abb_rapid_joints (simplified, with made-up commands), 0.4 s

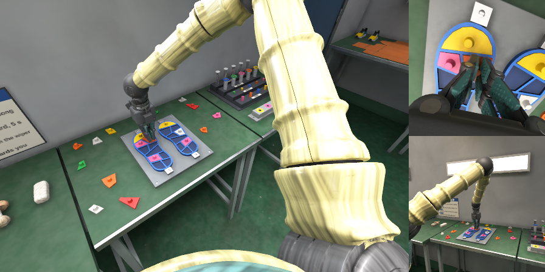R joints 126 25 31 100 -55 -50 36, 769 -183 906, -1 0 -100, 13 -99 0, 7. Torso joints 629. Base. Camera 120 -46 1483, 61 -39 -69, -54 -84 0
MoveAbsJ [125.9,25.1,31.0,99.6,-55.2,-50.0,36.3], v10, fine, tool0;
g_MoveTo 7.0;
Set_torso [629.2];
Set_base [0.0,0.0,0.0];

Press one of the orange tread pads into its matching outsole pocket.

MoveAbsJ [123.7,24.6,30.7,98.8,-56.3,-48.5,37.7], v40, fine, tool0;
g_MoveTo 0.0;
